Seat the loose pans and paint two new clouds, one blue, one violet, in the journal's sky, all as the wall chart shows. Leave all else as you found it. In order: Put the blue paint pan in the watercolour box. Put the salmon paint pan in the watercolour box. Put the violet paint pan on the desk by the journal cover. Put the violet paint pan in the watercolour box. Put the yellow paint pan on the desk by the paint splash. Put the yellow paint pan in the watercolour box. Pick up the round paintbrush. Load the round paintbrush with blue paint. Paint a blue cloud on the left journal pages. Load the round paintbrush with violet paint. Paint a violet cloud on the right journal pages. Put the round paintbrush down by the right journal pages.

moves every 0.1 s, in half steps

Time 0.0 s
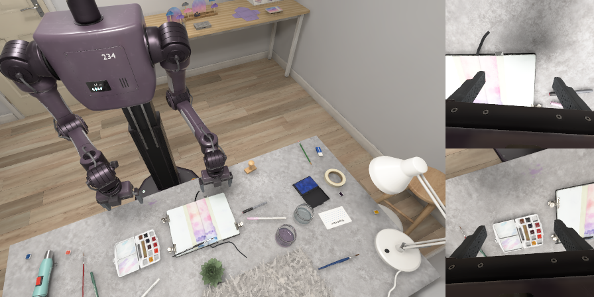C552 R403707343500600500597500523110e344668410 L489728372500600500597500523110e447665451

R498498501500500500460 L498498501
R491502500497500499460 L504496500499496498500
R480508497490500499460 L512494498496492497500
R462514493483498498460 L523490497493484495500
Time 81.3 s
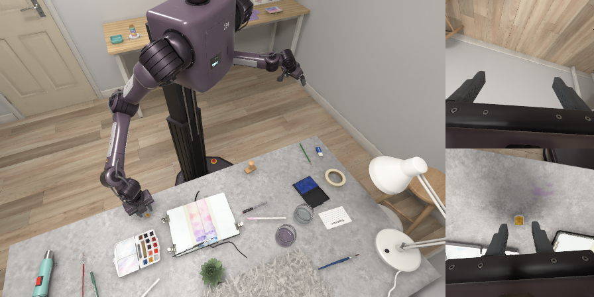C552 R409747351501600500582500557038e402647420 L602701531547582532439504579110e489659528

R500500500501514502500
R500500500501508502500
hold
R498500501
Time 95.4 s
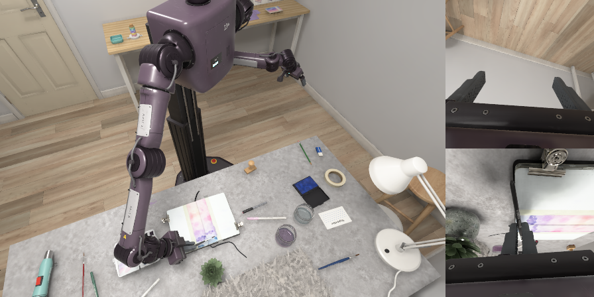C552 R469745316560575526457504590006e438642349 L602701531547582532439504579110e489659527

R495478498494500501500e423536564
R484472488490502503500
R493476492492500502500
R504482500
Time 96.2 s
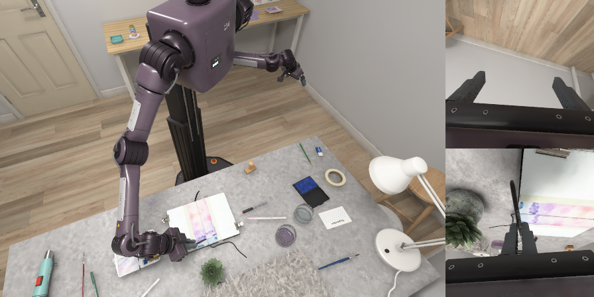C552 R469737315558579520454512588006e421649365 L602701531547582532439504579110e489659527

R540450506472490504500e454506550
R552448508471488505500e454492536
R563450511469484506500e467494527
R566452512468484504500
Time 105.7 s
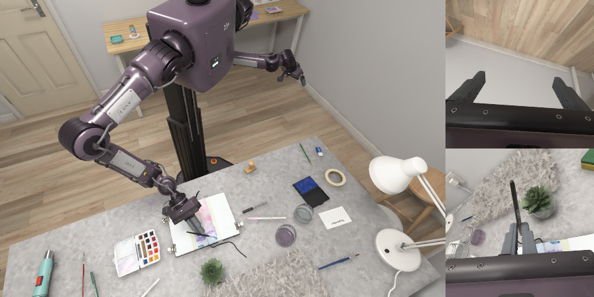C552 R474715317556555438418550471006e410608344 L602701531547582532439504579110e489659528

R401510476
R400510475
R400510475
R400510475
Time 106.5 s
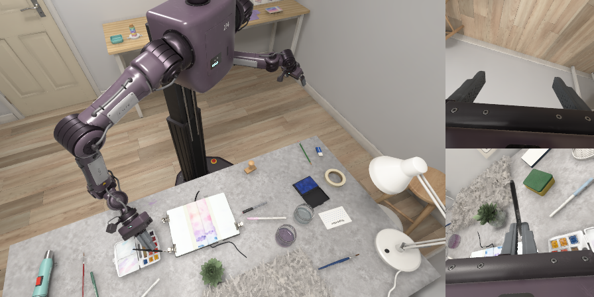C552 R430721304556555439419550471006e406610348 L602701531547582532439504579110e489659528

R403514475
R411520478
R424526482
R445524487
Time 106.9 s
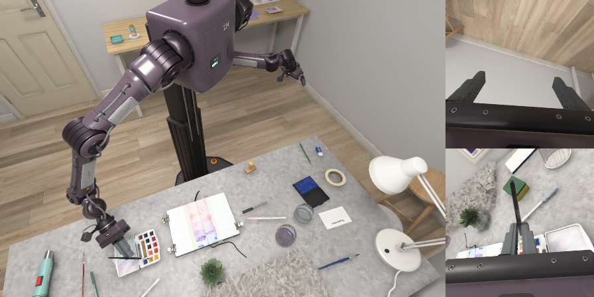C552 R410726299556555439419550471006e402622357 L602701531547582532439504579110e489659527

R466518491
R484510495
hold
hold
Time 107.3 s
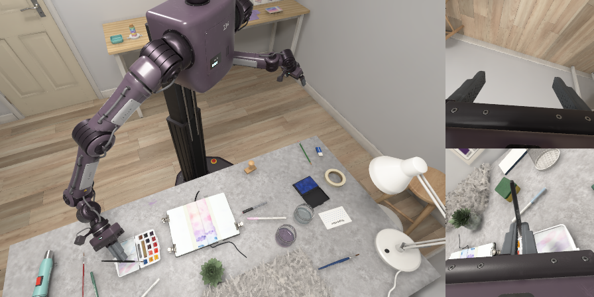C552 R405729298556555438418550471006e401629362 L602701531547582532439504579110e489659527

hold
hold
hold
R502496504
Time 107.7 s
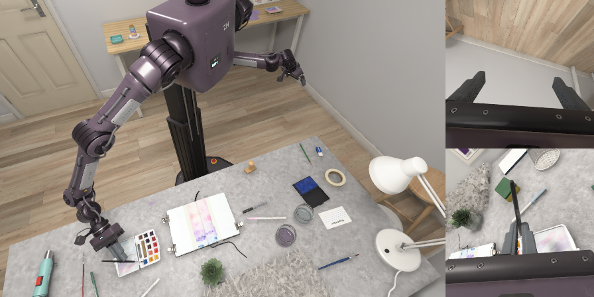C552 R405728298556555438418550471006e401629362 L602701531547582532439504579110e489659527

hold
R502498504
hold
hold
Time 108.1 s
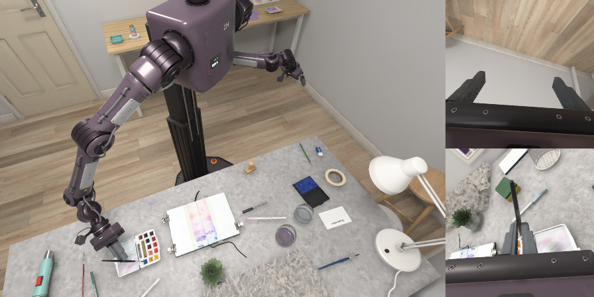C552 R406728298556555438418550471006e401628362 L602701531547582532439504579110e489659527

R501500502
R501508502
R502518504
R500518504
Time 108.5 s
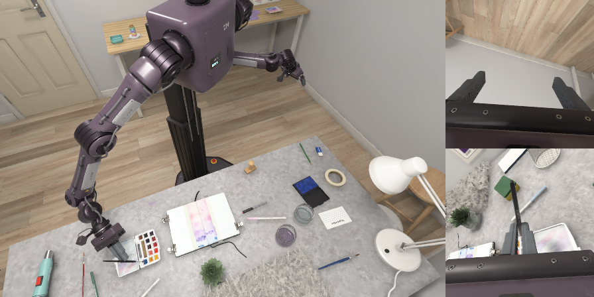C552 R406731298556555438418550471006e402631364 L602701531547582532439504579110e489659527

R499512503500502500500
R497506499
R495502498
R493500499
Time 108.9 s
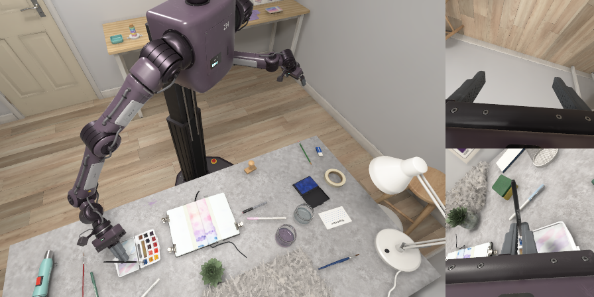C552 R405732298556555438418550472006e402635367 L602701531547582532439504579110e489659528

R493500499
R498500501
R505500504
R506498503
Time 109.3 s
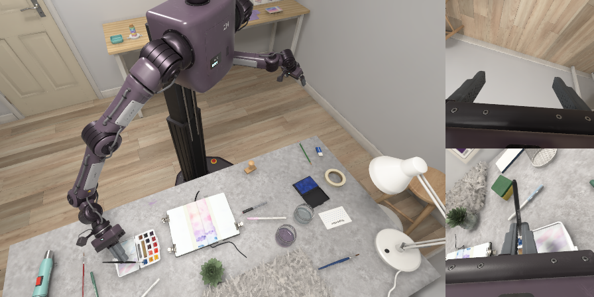C552 R405733298555555438418550472006e402635367 L602701531547582532439504579110e489659528

R506498503
R502500504
R496500502
R494500501
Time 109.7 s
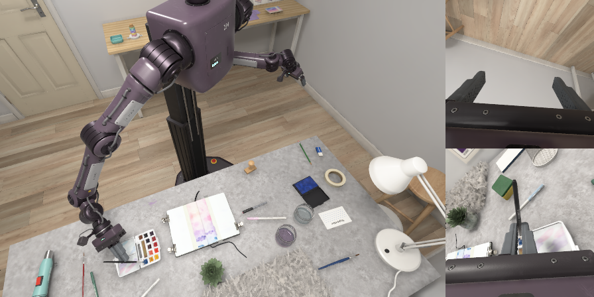C552 R405733298556555438418550472006e402635367 L602701531547582532439504579110e489659528

R495498498
hold
R504500503
R507500505
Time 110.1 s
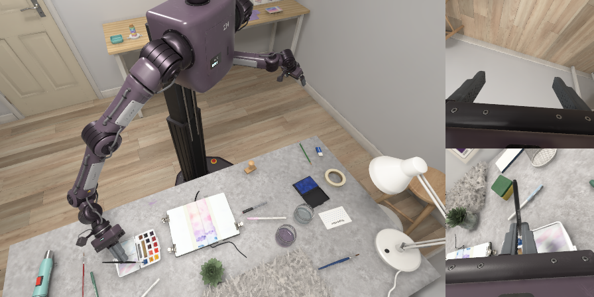C552 R405733298555555438418550472006e402635367 L602701531547582532439504579110e489659528

R506496503
R505484502
R506468503
R526456511
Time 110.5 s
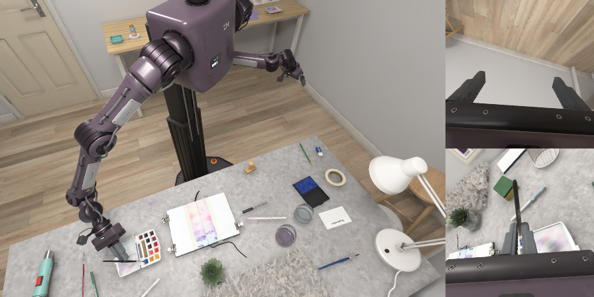C552 R406729298555555438418550472006e401629362 L602701531547582532439504579110e489659528

R550456521
R571470530
R588484536
R594494540
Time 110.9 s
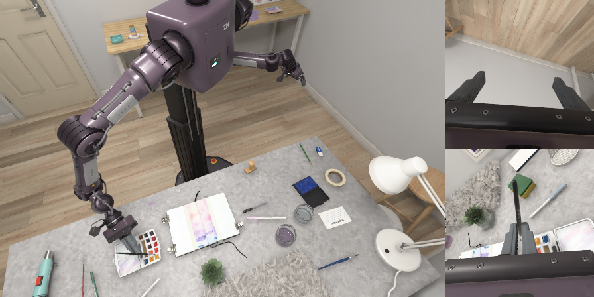C552 R421723304555556437418550472006e404614351 L602701531547582532439504579110e489659527

R594498540
R593500538
R593498538
R592498539
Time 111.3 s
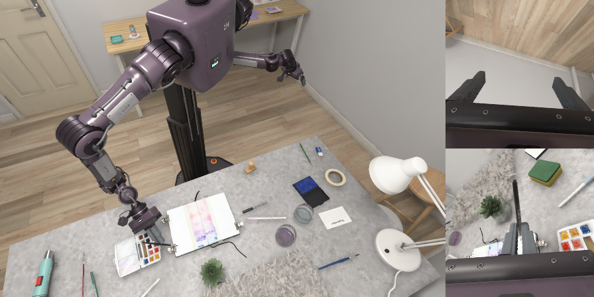C552 R442723312555555438418550472006e406611348 L602701531547582532439504579110e489659528

R592498539
R593500538
R591506537e510524501
R583516535
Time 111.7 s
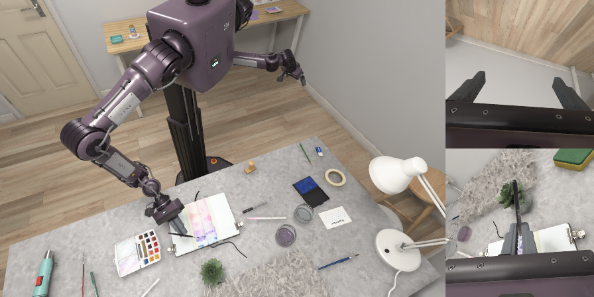C552 R462724320555555438418550472006e408615348 L602701531547582532439504579110e489659528

R571522530
R550524525
R531518515
R515508508
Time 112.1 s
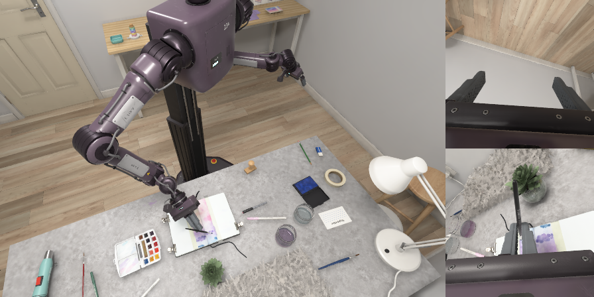C552 R474729325555555438418550472006e409623351 L602701531547582532439504579110e489659528

hold
hold
hold
hold
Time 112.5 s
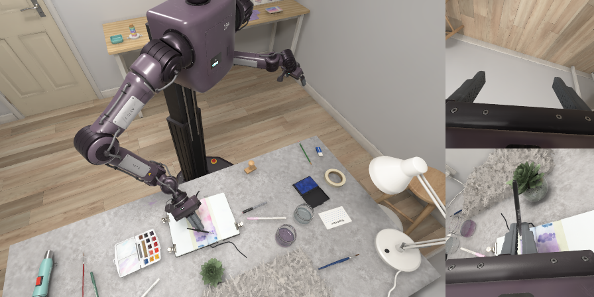C552 R475729325555555438418550472006e409623351 L602701531547582532439504579110e489659527

hold
R496500502
hold
hold
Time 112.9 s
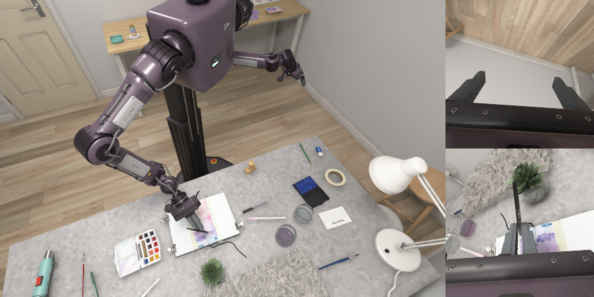C552 R475729325555555438418550472006e409624351 L602701531547582532439504579110e489659527

hold
R497506504
R497514504
R499512503
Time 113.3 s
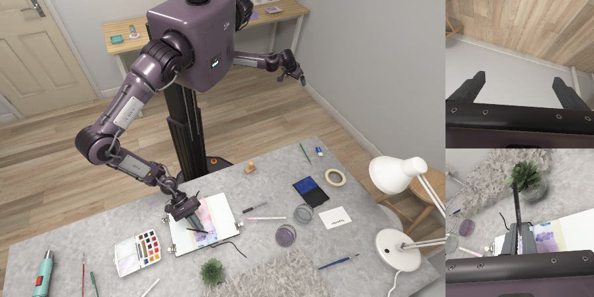C552 R474731326555555438418550472006e409625352 L602701531547582532439504579110e489659527

R498508501
R493504499
R486502499
R479500495
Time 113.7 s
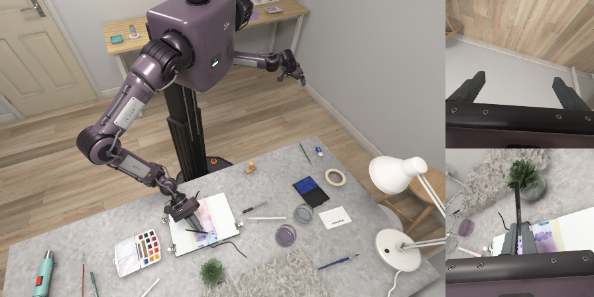C552 R473732325556555438419551472006e409626352 L602701531547582532439504579110e489659527

R474500494
R476500493
R481500494
R490494499
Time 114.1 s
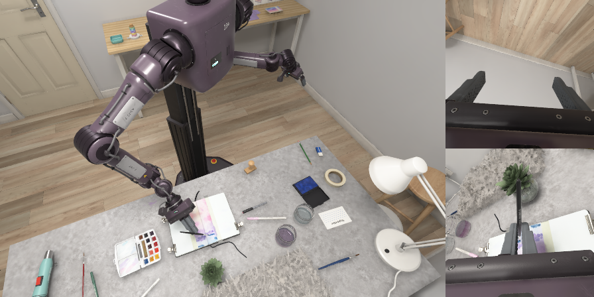C552 R469732324556555438419551472006e408624352 L602701531547582532439504579110e489659527

R501488502
R524490507
R542496511
R533502510
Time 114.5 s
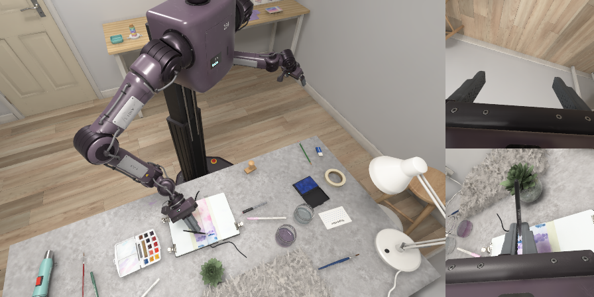C552 R473731325555555438418550472006e409624351 L602701531547582532439504579110e489659527

R511508503
R493508499
R485502497
R478500496
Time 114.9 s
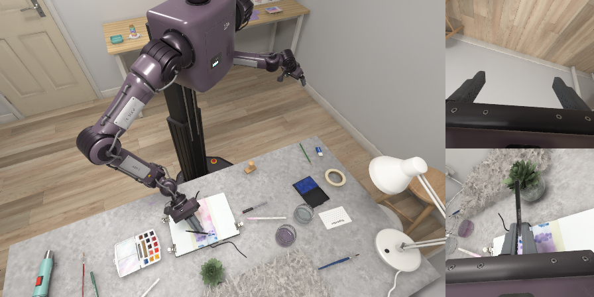C552 R473732324556555438419551472006e409626352 L602701531547582532439504579110e489659528

R475500495
R478500494
R482500496
R489494497
